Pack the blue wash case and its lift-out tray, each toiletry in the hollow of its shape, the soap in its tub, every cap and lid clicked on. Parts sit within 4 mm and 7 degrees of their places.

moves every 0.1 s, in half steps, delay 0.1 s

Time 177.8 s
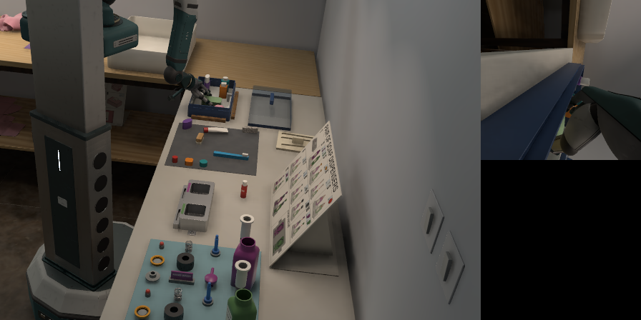C530 R494744790577564497502502600032t516515624i515579625m506545562e462619769

R500512500
R500514500
hold
hold
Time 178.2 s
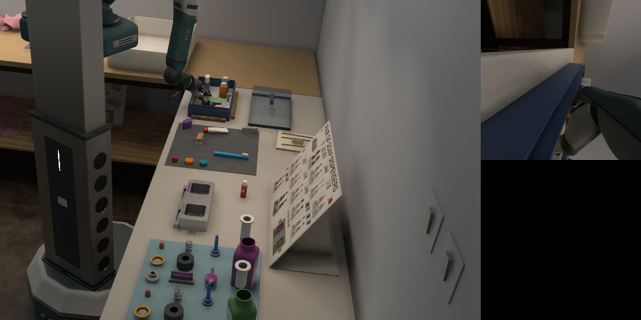C530 R494745790577563497502502600032t515516624i514579625m506545562e462620769

hold
R500504500
R500498500
R500498500
Rt502511499i501489499
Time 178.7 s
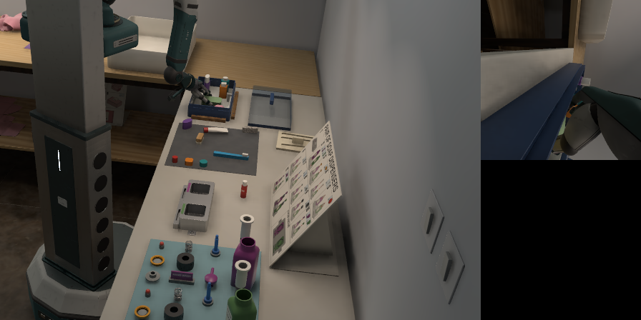C530 R494744790577564497502502600032t516516624i515579625m506545562e462619769

Rt500504500i500496500
Rt499499500i499501500
Rt500497500i500503500
Rt500495500i500505500
hold
Ri500502500m500499502
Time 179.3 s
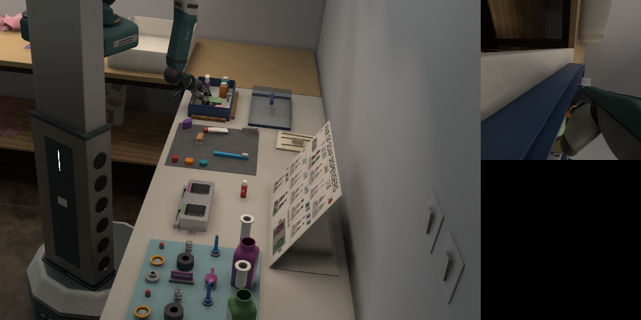C530 R494744790577564497502502600038t516512624i514584625m506545562e462619769

Ri501500500m500498507
Rm500498507
Rm500499507
Rt499499500m500500505
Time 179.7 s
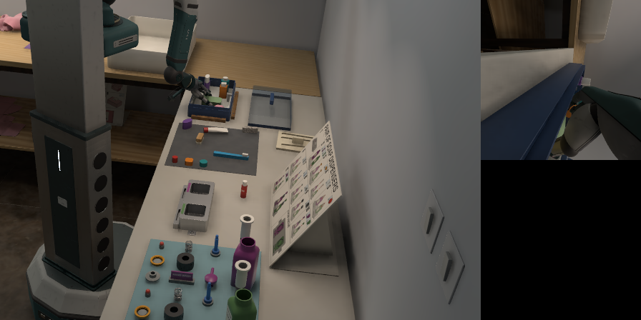C530 R494744790577564497502502600039t516510624i515585625m506543569e462619769

Rm500501504
hold
R500498500
R500484500m500500501
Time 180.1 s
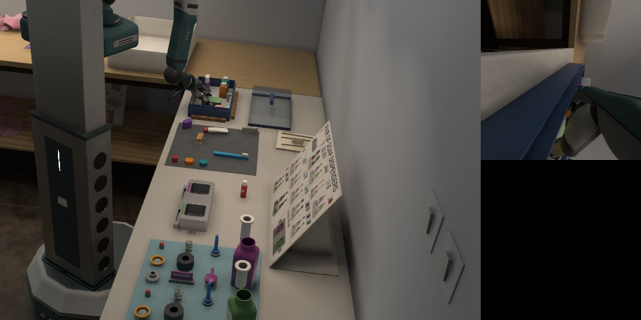C530 R494744790577564497502502600040t515509624i515584625m506544573e462619769

R500468500
R503442495501502502500
R505422484503506503500t500506500i500494500
R512430450504518507500t500512500i500488500
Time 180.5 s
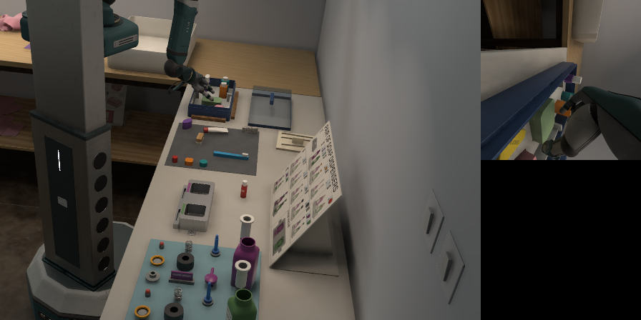C530 R494735789576565496503502600040t515509624i515584625m506544574e462612768

R520456414508528512500i500488500
R528478389510540518500t500501500i500498500
R533492377512546519500t501505499i501495499m500500499
R534496372514548517500t500502500i500498500m500499500
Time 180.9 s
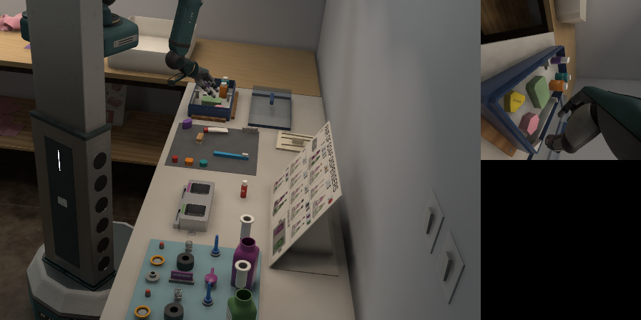C530 R498726770567573484526497597026t515518624i515574625m506544574e468600759

R533498368514550517500m500500501
R532498367514552517500i500499500m500500501
R534496366515554514500t500506499i500492499m500500498
R533496364517554514500t500502500i500497500m500500499
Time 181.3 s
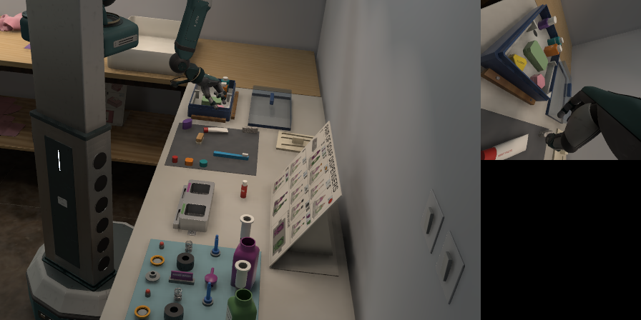C530 R504726743549583472560493580021t515521624i515571625m506543575e477596740

R533498364517554514500t500507499i500494499m500500498
R533498364518554511500t500498501i500504501m500500501
R533498362518554509500
R532498360518554509500
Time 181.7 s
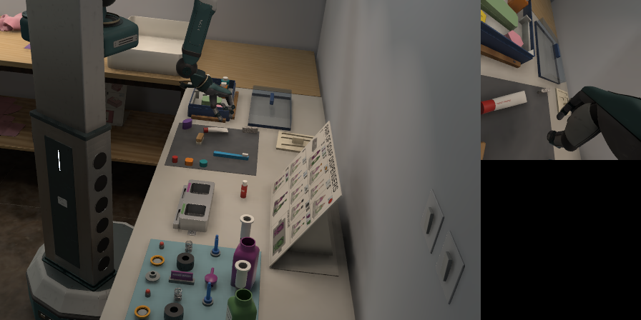C530 R510726715528590468587490549016t515525624i516568625m506543573e481592718

R530498361519554507500
R530498361519552507500
R530498359518550505500
R530498359518550505500
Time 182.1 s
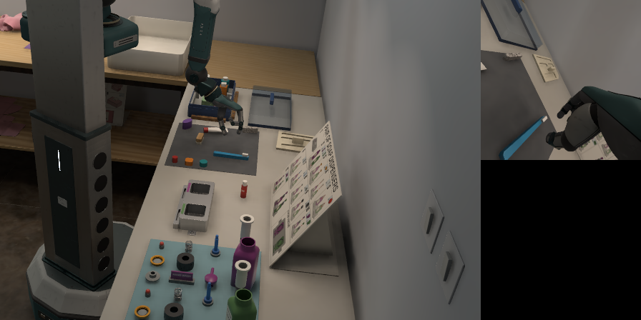C530 R516726687511596474599491511020t515523625i516571626m506543574e479589697

R527498358520550502500
R528498360520548502500
R526498360517544501500
R524498361517544501500
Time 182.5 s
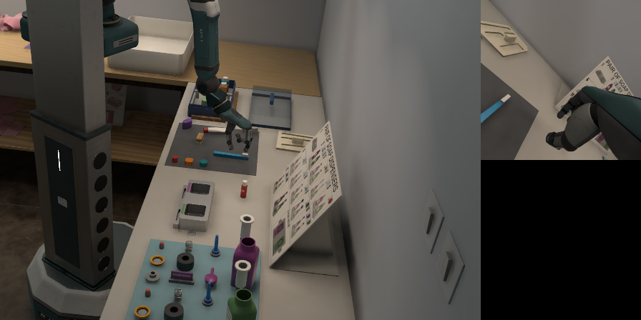C530 R522726659502599486597495474020t515523625i516571626m506543574e474589680

R523500365516542499500
R521508385514534498500
R514518410510526499500
R508522445506516500500
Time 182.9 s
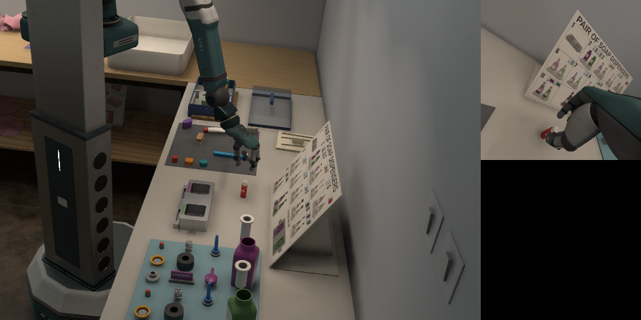C530 R527727634500600498586499448020t515523625i516571626m506543574e469594667

R502520474
R499512490
R499504496
hold
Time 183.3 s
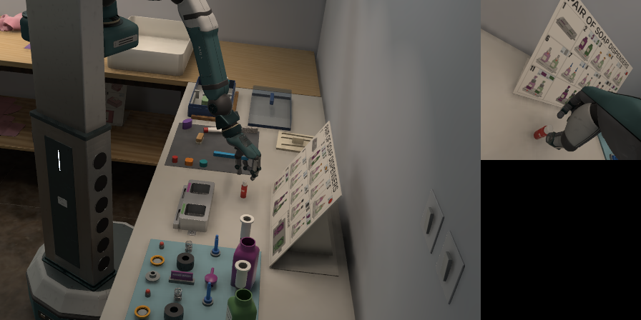C530 R527730628499600500583500444020t515523625i516571626m506543574e468599664

hold
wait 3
R498510501501502497500
R498520501
R498536501
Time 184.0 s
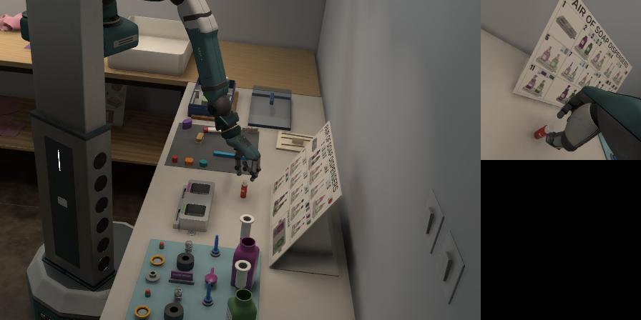C530 R527732629500600500582500443020t515523625i516571626m506543574e468600664

R500544500500500500500t500507500i500494500
R498542501
R500530500i500493500
R500516500t500506500i500493500
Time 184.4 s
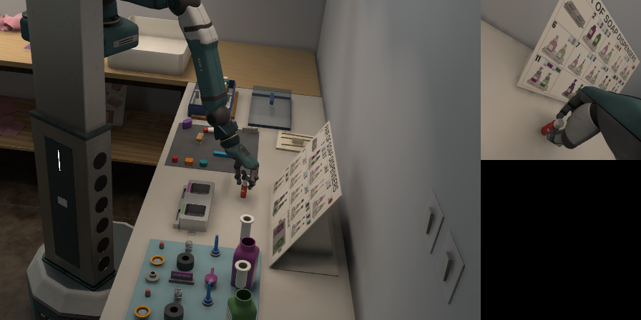C530 R527740629500600500582500443012t515528625i516566626m506543574e469607663

Rt500505500i500493500
Rt500505500i501493500
Rt500503498i500495498
Rt500507497i501492497m500500498
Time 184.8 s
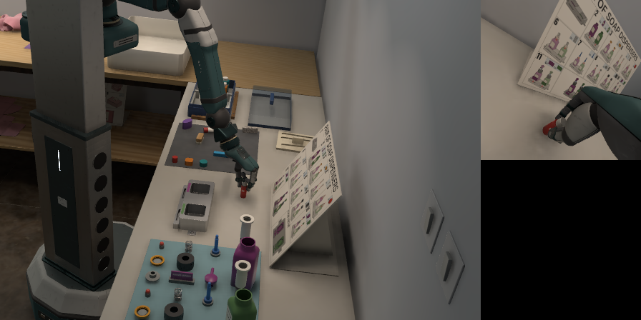C530 R527741628500600500582500443007t515531625i516562627m506543574e470609663

Rt501512496i502489495m500500497
Rm500500497
Rm500500497
Ri501490497m500500497
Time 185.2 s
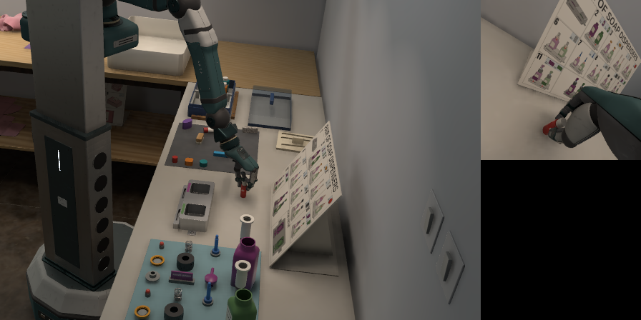C530 R527742628500600500582500443006t515531624i516560625m506543571e470609663

Rm500500497
R500498500
R500488500m500500497
R500474500
